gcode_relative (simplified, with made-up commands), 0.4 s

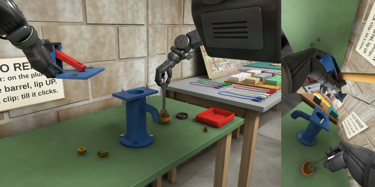R 548 -144 184, 0 -3 -100, 31 95 -3, 7, tips 11 30 104, 22 50 106, 5 49 104, -8 34 51, -18 33 46. L 516 333 347, 75 -66 -7, 11 1 99, 81, tips 13 10 103, 19 -95 102, 4 -94 105, -9 -96 100, -24 -82 89. Base. Camera -193 462 414, 81 -52 -27, -55 -84 -2

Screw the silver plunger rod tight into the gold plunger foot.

T1 G91 G1 X-1.4 Y1.2 Z-1.2 A0.2 B0.5 C-27.6 S0.0
T1 M100 (ring) 0.1 -0.1 -1.5
T1 M100 (little) 0.0 0.0 -0.9
T2 G91 G1 X0.5 Y0.3 Z-0.4 A0.0 B0.0 C0.0 S77.1
